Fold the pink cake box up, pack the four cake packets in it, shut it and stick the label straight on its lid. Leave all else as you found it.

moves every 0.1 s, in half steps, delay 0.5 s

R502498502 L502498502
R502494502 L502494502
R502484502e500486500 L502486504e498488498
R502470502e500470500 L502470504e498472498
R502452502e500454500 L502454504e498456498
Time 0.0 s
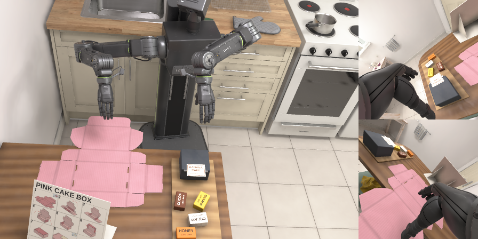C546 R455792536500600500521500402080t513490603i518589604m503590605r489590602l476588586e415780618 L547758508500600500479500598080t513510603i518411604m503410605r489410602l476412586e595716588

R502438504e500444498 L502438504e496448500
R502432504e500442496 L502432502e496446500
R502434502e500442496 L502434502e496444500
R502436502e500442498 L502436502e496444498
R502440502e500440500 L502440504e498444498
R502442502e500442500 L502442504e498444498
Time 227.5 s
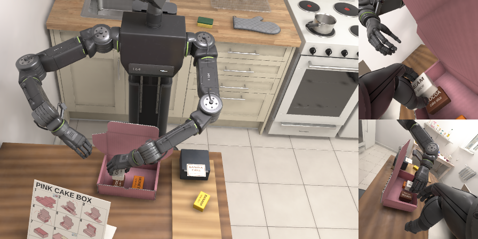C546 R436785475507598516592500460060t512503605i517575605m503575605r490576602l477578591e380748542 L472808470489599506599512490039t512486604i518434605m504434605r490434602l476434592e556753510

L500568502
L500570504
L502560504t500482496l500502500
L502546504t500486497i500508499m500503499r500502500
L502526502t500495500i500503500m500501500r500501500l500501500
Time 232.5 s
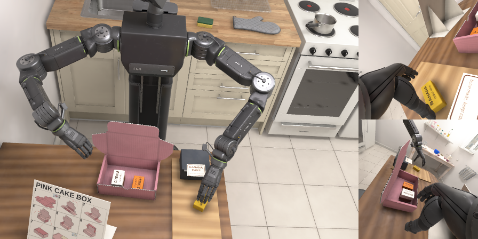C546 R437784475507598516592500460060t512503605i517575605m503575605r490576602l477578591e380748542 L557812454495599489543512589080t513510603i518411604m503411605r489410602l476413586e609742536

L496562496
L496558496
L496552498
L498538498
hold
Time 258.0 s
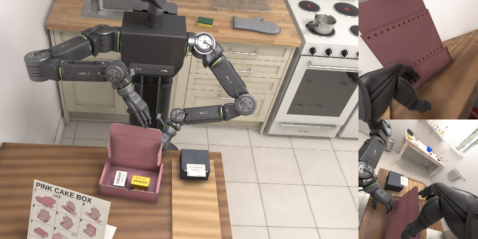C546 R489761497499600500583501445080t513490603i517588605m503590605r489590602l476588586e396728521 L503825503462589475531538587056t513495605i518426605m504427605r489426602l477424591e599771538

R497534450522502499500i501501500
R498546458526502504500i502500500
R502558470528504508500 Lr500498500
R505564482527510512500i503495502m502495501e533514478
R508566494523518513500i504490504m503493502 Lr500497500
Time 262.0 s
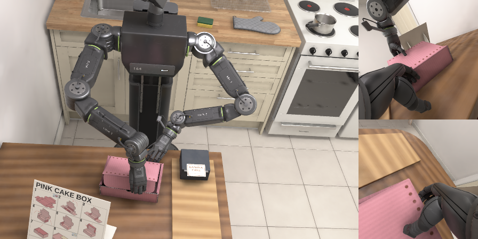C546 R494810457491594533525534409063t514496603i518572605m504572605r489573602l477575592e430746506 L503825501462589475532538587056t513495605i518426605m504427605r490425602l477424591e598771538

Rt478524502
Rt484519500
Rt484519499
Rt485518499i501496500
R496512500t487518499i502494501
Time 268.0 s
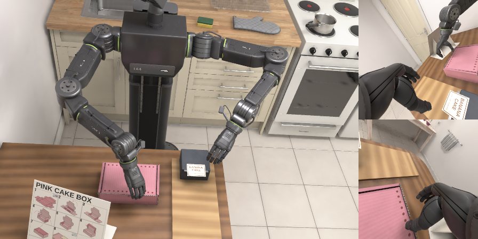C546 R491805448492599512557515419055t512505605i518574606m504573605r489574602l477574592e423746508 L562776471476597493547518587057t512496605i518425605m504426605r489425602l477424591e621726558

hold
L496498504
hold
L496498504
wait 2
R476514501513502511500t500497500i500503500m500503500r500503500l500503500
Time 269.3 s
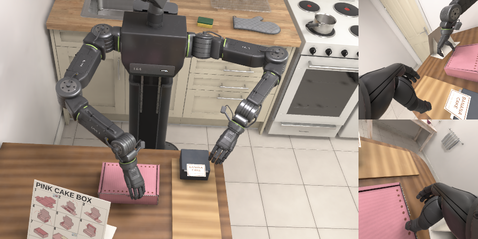C546 R490805448491599513557516419056t512505605i518574606m504574605r489575602l477574591e423746508 L563775471477597494547517587057t512496605i518425605m504426605r489425602l477424591e621725557

R479520547e463502508 L496498504
R491508560e455494511
R494500566
R496494562
R499484552
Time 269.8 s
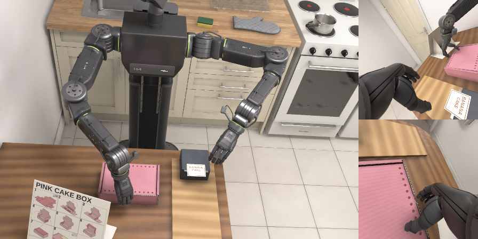C546 R478816450478591535550541423061t512502605i518576606m504576605r489577602l477578590e428749507 L563776471477597494547517587057t512496605i518425605m504426605r489425602l477424591e621725557

R506462528
R514438507i500498500
R524414495i501498499
R532404494
R528424498i500501500
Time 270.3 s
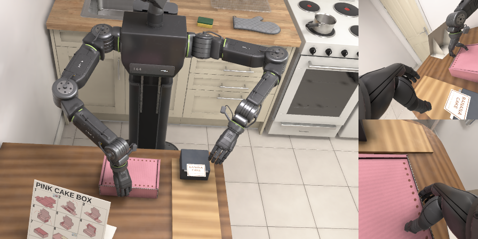C546 R477818461478591534549541423062t512502605i517578606m504576605r489577602l477578590e419748510 L563776471477597494547517587057t512496605i518425605m504426605r489425602l477424591e621725557

R516456501
hold
hold
hold
hold
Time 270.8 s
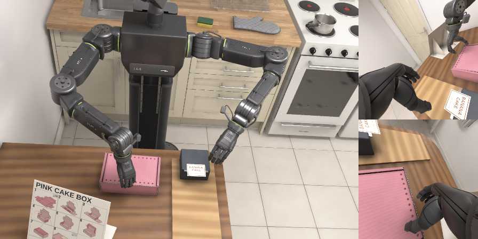C546 R481804462478591534549541423061t512502605i518575605m504576605r489577602l477578590e418743509 L563776471477597494547517587057t512496605i518425605m504426605r489425602l477424591e621725557

hold
hold
hold
R496498504
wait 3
Rl500498501
Rt500498500i499502500m500496499r500499500
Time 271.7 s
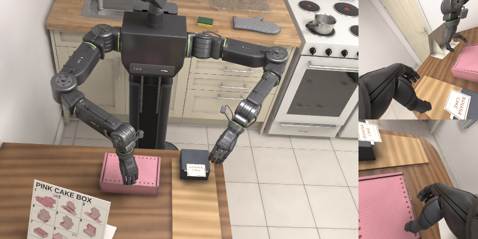C546 R482801462478591535549541423061t512502605i518577605m504576605r489577602l477578590e419741509 L563776471477597494547517587057t512496605i518425605m504426605r489425602l477424591e621725557

Rt501494500i498506500m500481492r500486497l501493502
Rt500490499i496510499m501464475r501468485l502475499
Rt500490498i496510498m501467463r502460465l505457481
Rt500493498m502481469r502473461l504463462
Rr501489471l502482464
Rm500498494r501498488
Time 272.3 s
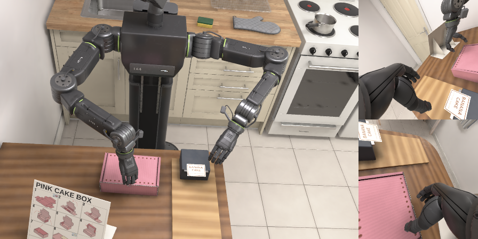C546 R482800463478591535549541423061t512502605i518577605m504576605r489577602l477578591e419741509 L563776471477597494547517587057t512496605i518425605m504426605r489425602l477424591e621725557

Rt500499500m500499496l500502493
Rm500500497r500500498l500501496
Rr500500497
R502500502502504500500t500508502i500492502e506492498 Lt500498500i500503500m500503500r500503500l500503500
R516500501512518497500t500514502i500486502e525484491 Lt500493500i500508500m500508500r500509500l500508500
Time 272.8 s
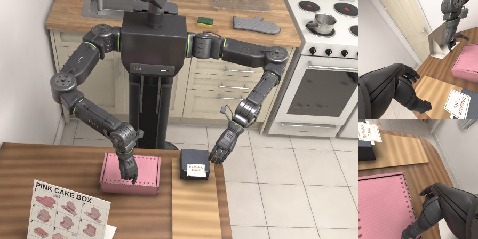C546 R482800463478591535549541423060t512490603i513589604m505537566r491534562l482531559e419741509 L563776471477597494547517587057t512496605i518425605m504426605r489425602l477424591e621725557

R532500500524536493500t500516501i500484501e547476485 Lt500489500i500512500m500512500r500512500l500511500
R546500499535550490500t500512500i500488500e563480482 Lt500490500i500512500m500512500r500512500
R552500499539556488500t500509500i500489500e569486482 Lt500490500m500505500r500505500l499508499
R554502499539558488500t500511500i500488500e569494486 Lt500497500i500506500m500505500r500505500l500504500
R552500499537558490500t500504500i500497500 Lt500496500r500504500l500503500e500506498
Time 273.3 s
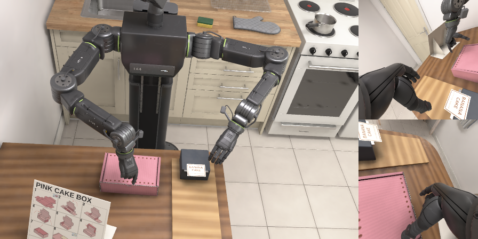C546 R482801463478591535549541423061t512489603i513589604m505537563r492534557l482533551e419740509 L563776471477597494547517587057t512496605i518425605m504426605r489425602l477424591e621725557

R552502501537560490500t501517497i501486497m500500498r500500498l501500498 Lt500496499i500503499m500502499l500501500
R552502503539558490500t500500499i500496500m500499500r500500499l501500500 Lt501485496i500508498m500505498
R552502503539558488500t500503500m500500501 Lt500497500i500502500m500501500
R552504505539558488500t500506499i500494499m500500501l500500501 Lt501492498i500504499m500503500
R550504505539558488500t502523494i503479493m500500498r500500498l500500498 Lt499506502i500496501m500499501
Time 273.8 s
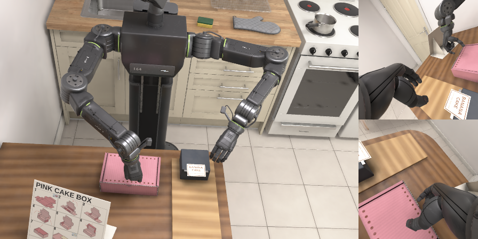C546 R491801463498582558528556422028t512510605i513566606m505537562r492534556l482533550e429737505 L563776471477597494547517587030t513482605i518440605m504439606r489439602l477439592e621725557

R552504507539558488500t500499500i500501500m500501500r500500501l499500500
R552504507539558488500t500493502i499509502r500500501l500500501
R552504509539558490500t499488503m500500501l500500501e528522506 Lm500499500
R552504509539560490500
R550504509539558490500
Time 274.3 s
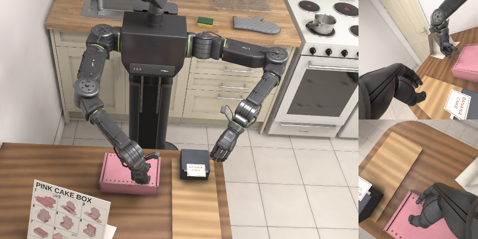C546 R503801463530562572502575434016t513519604i513558605m505536563r492534555l482533550e440742505 L563776471477597493547517587017t513474604i518446605m504443605r489442602l477440592e621726557

R552504509539558488500
R551508511537554488500
R549518513529546492500
R545532517522534493500
R543546521512520497500
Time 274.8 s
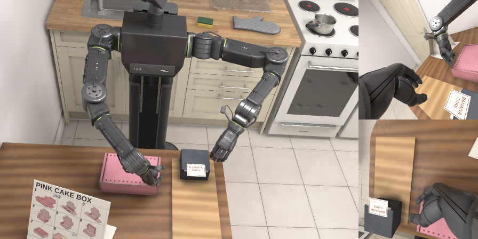C546 R515801464563540567486590459016t513520604i513559605m505537562r492534555l482533550e446747505 L563776471477597494547517587023t512479605i518443605m504443605r489442602l477440592e621726558

R539556520
R527544518
R513526511500502500500
hold
hold
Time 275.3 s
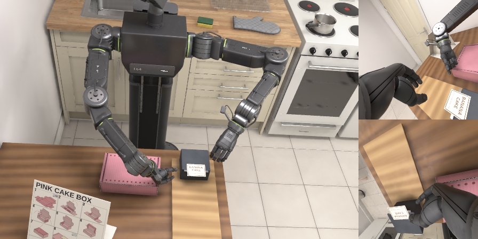C546 R527803465586521547483598487016t513519604i513560605m505536562r492534555l482533550e447753507 L563776471477597494547517587023t512479605i518443605m504442605r489442602l477440592e621726557

hold
hold
hold
hold
R496496504
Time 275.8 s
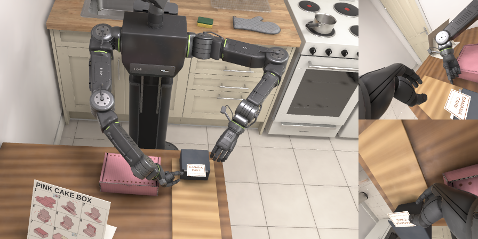C546 R532811467588519544483598491016t513519604i513560605m505536562r492534555l482533550e452758509 L563776471477597494547517587023t512479605i518443605m504442605r489442602l477440592e621726557

hold
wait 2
R498498502
hold
hold
R515500511
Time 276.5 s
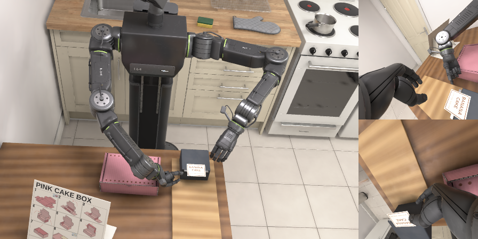C546 R532811467588519544483598491016t513519604i513560605m505536562r492534555l482533550e452758508 L563776471477597494547517587023t512479605i518443605m504442605r489442602l477440592e621726557

R531502520
R543504527
R545504527
R543506527
R537506524e532500506
R525504517
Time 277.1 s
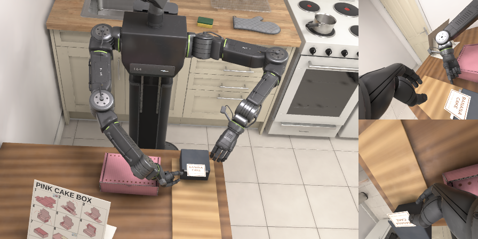C546 R532811467588519544483598491016t513519604i513560605m505536562r492534555l482533550e452758508 L563776471477597494547517587023t512479605i518443605m504442605r489442602l477440592e621726557

hold
hold
Rt500503500i500498500
Rt500505500i500496500
hold
